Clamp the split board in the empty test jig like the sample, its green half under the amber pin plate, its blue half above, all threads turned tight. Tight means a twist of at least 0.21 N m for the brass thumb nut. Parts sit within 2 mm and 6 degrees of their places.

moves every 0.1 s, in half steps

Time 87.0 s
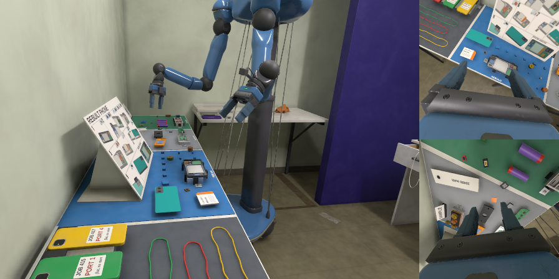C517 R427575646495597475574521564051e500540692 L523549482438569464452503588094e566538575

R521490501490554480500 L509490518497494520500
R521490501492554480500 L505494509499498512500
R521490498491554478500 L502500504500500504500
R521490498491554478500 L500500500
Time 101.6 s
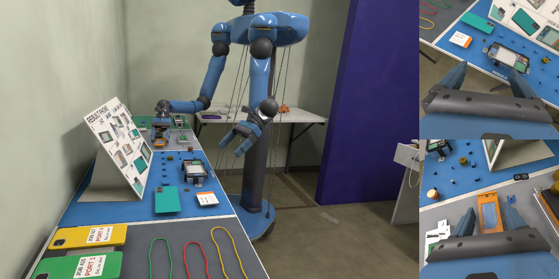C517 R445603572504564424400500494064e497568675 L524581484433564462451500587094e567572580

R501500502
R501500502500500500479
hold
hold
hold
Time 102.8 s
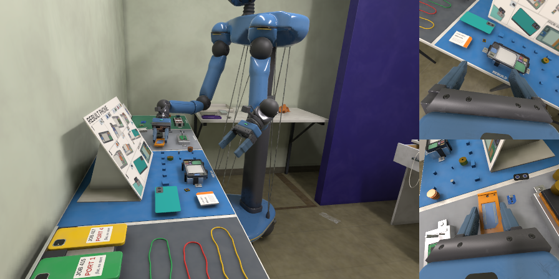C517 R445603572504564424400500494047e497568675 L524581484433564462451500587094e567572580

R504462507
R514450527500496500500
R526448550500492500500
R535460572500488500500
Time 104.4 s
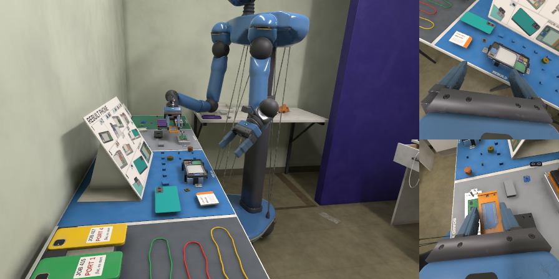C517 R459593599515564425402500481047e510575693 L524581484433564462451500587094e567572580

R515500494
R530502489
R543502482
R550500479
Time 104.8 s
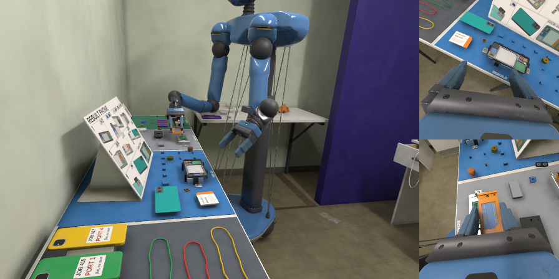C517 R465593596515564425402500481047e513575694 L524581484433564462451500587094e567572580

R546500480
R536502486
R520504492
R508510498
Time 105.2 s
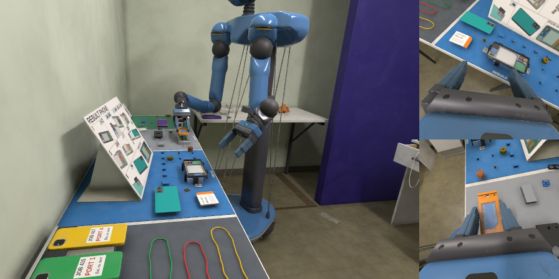C517 R473594593515564425402500481047e516575695 L524581484433564462451500587094e567572580

R502510499
R500510500
R501508502
R501508502
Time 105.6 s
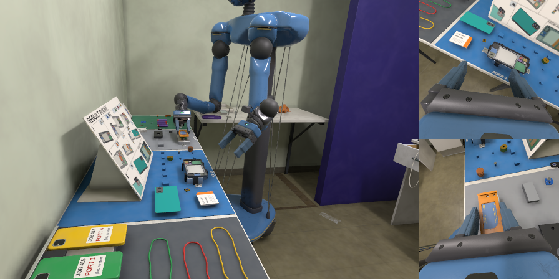C517 R473596593515564425402500480047e516575696 L524581484433564462451500587094e567572580

hold
hold
hold
R500506500
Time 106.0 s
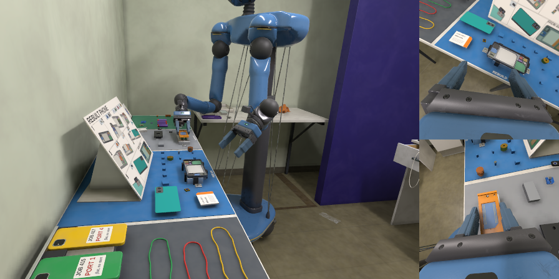C517 R473597593515564425402500481047e516575696 L524581484433564462451500587094e567572580

R500514500
R500516500
R500514500
R500510500
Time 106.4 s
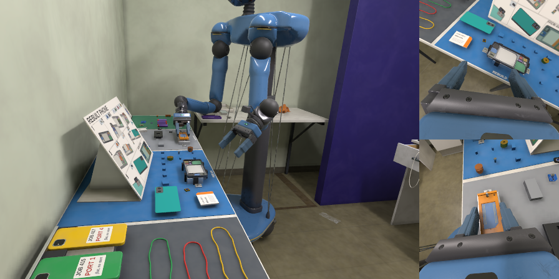C517 R473600593515564425402500480047e516576696 L524581484433564462451500587094e567572580

R500508500
hold
hold
R501502502500500500512
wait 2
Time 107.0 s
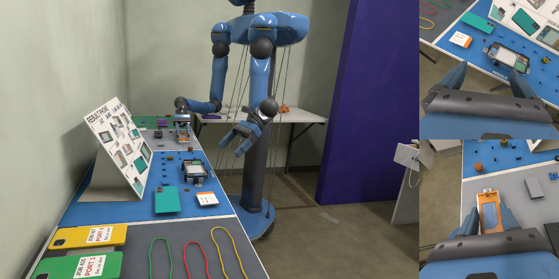C517 R473601593515564425402500481047e517576696 L524581484433564462451500587094e567572580

hold
hold
hold
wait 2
R499480503
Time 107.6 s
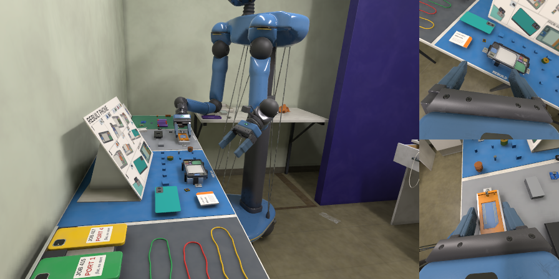C517 R473601593515564425402500481059e517576697 L524581484433564462451500587094e567572580

R496460509501502502489
R482456525503506510500
R468462542505508518500
R456474554508512525500
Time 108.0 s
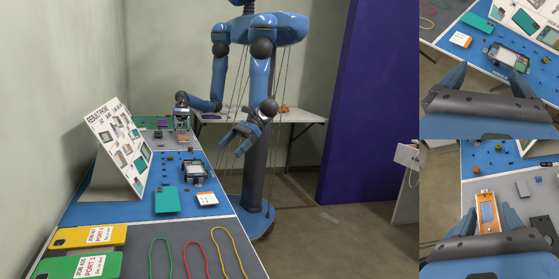C517 R469593598507566426402493484051e518576698 L524581484433564462451500587094e567572580

R448488561511514530500
R444496565514514531500
R444498570517514529500
R440500572520514526500
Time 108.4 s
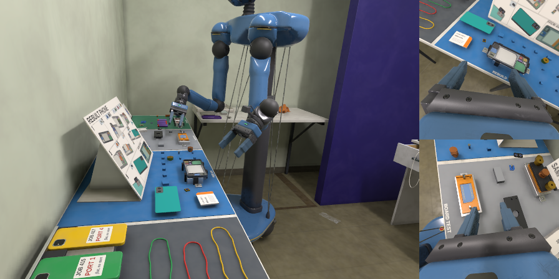C517 R457591613484573434404472493048e522576703 L524581484433564462451500587094e567572580

R439500574522512525500
R440500579525512523500
R439502582529512521500
R436500585532512517500
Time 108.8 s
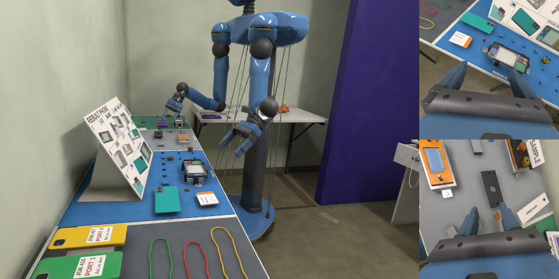C517 R444591630466580450410457494048e523576704 L524581484433564462451500587094e567572580

R435500588532512513500
R433502589531510508500
R433502589525508505500
R436500585502502499500
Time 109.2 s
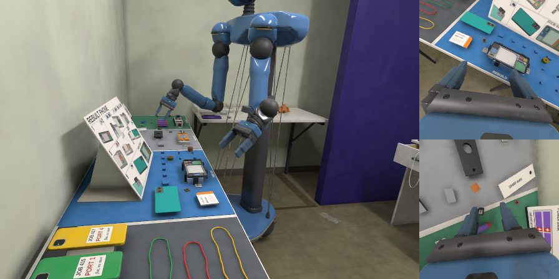C517 R430591650457585471412453491048e519576701 L524581484433564462451500587094e567572580

R438500580481496494500
R439502577472494490500
R440500576470494486500
R444500574470492482500
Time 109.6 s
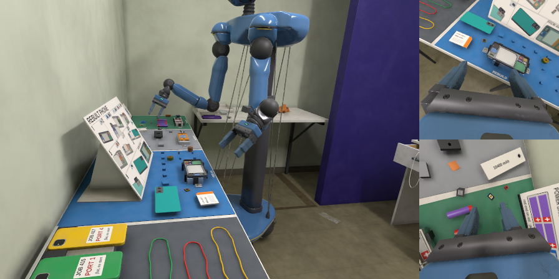C517 R417591668465581454409458496048e510575701 L524581484433564462451500587094e567572580

R446500573473490478500
R448500572476490476500
R450502569480490474500
R454504567483490471500
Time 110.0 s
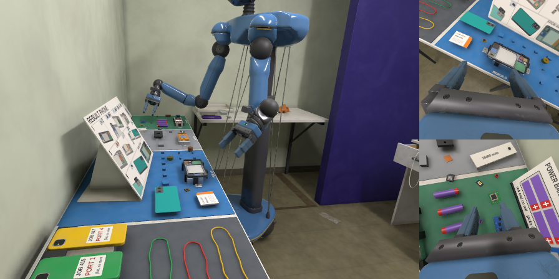C517 R407591682481576438404472496048e490570708 L524581484433564462451500587094e567572580

R457508565484490470500
R462514558488490472500
R470518547492492477500
R481514533498494483500
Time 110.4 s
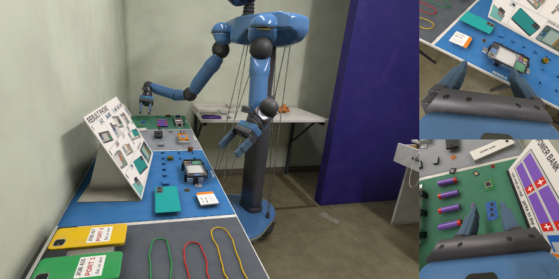C517 R397594697504569428401494489048e471559717 L524581484433564462451500587094e567572580

R488510520500496487500
R494504510
hold
hold
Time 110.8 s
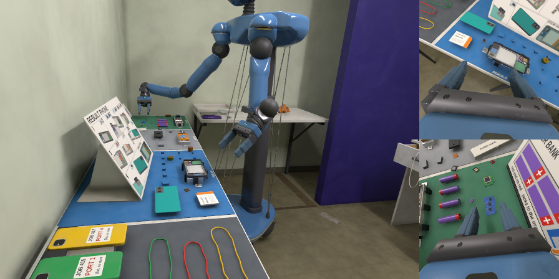C517 R395595700509568428401500487048e466555719 L524581484433564462451500587094e567572580

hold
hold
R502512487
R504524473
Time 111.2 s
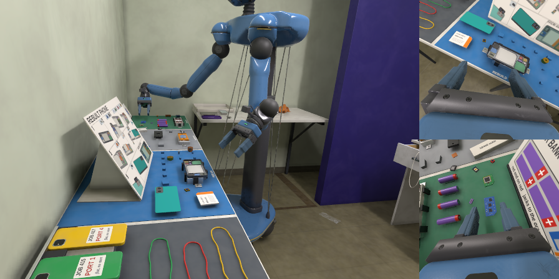C517 R396597698509569428401500488048e467556718 L524581484433564462451500587094e567572580

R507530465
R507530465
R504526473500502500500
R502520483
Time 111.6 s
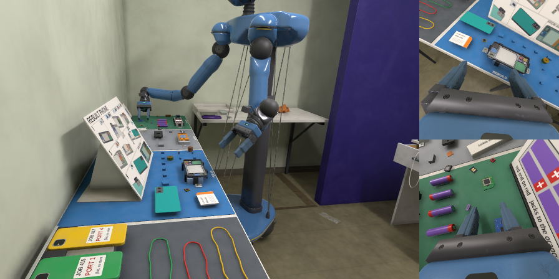C517 R396603691509569428401500488048e469558715 L524581484433564462451500587094e567572580

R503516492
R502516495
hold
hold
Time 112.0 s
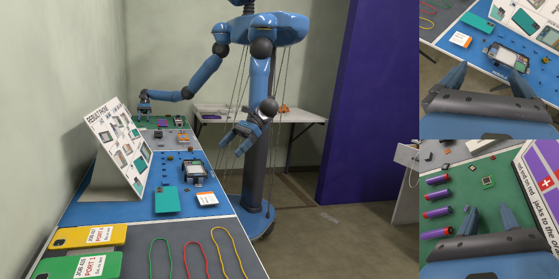C517 R397606690509569428401500488048e469558714 L524581484433564462451500587094e567572580

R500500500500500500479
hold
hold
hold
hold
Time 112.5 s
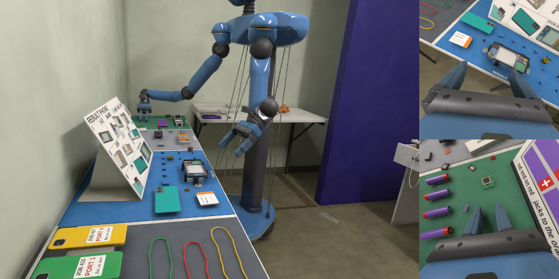C517 R397606690508569428401500488027e469558714 L524581484433564462451500587094e567572580

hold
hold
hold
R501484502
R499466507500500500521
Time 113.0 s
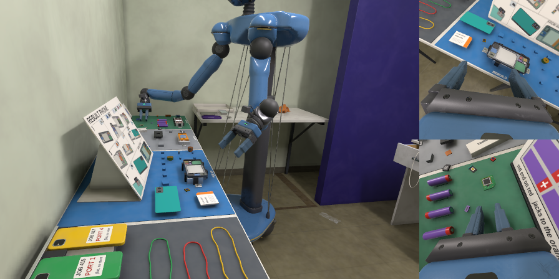C517 R397604690509569428401500488027e469558714 L524581484433564462451500587094e567572580

R492450520
R485442532
R474442550
R465448563
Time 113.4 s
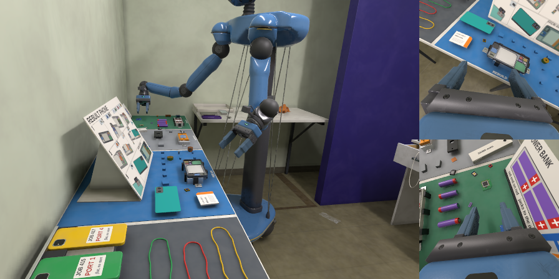C517 R392592699508569428401500489048e465555718 L524581484433564462451500587094e567572580

R463456571
R463460571500498500500
R465466563
R472472551
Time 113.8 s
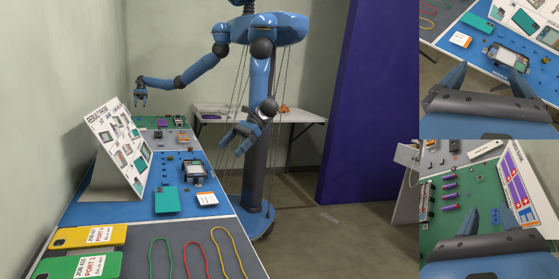C517 R385584714509568427401500488048e455542727 L524581484433564462451500587094e567572580

R481480537
R486486525
R493492513500500500500
hold
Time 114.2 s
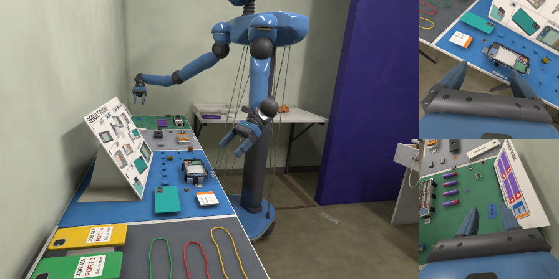C517 R382581719509568427401500488048e451534731 L524581484433564462451500587094e567572580

R500500500
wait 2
R500510500e500510500 L500510500e501510502
R500526500e500526500 L500526500e501526502
R500536500e500538500 L500536500e501538502
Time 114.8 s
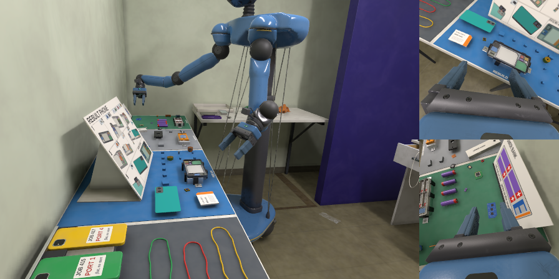C517 R382584718509568428401500488048e451537731 L524584484433564462451500587094e567575580

R500536500e500542500 L500536500e500540500
R500528500e500532500 L500528500e500532500
Re500514500
hold
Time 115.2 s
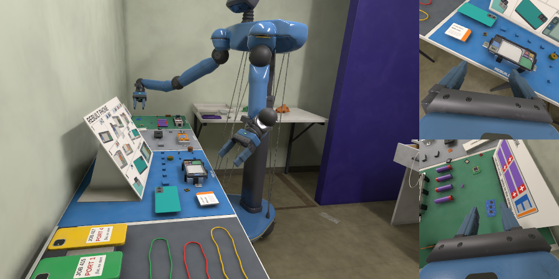C517 R382590718509568428401500488048e451543731 L524590484433564462451500587094e567581580

hold
hold
R500502500
R500504500
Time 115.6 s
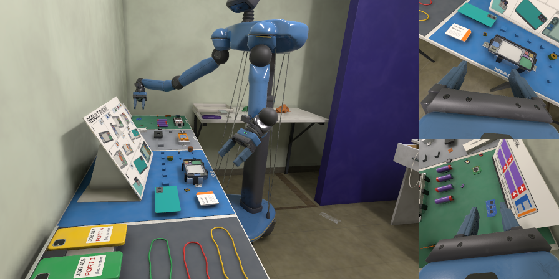C517 R382590718509568427401500488048e451543731 L524590484433564462451500587094e567581580

R500512500
R500522500
R500526500
R500522500
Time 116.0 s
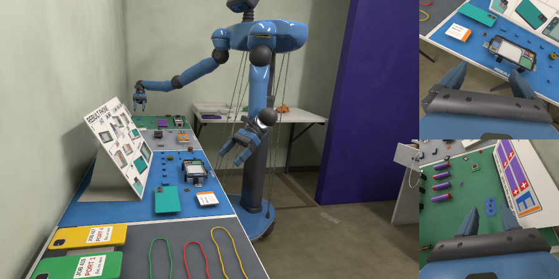C517 R382594718509568427401500488048e450542731 L524590484433564462451500587094e567581580

R500512500
hold
hold
hold
R502500499
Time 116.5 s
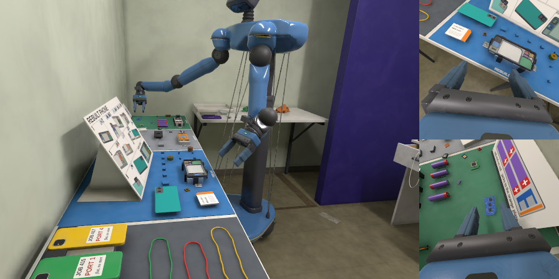C517 R382596718509568427401500488048e450541731 L524590484433564462451500587094e567581580

hold
hold
hold
R502510487
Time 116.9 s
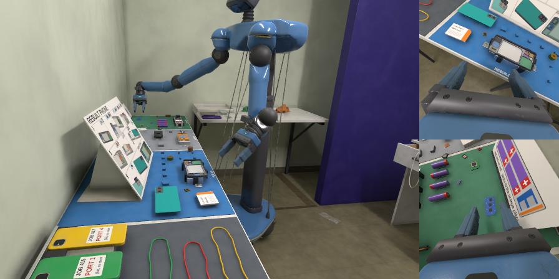C517 R382596718509568428401500488048e450542731 L524590484433564462451500587094e567581580

R504522473
R505528466500502500500
R505528466500504500500
R503526476
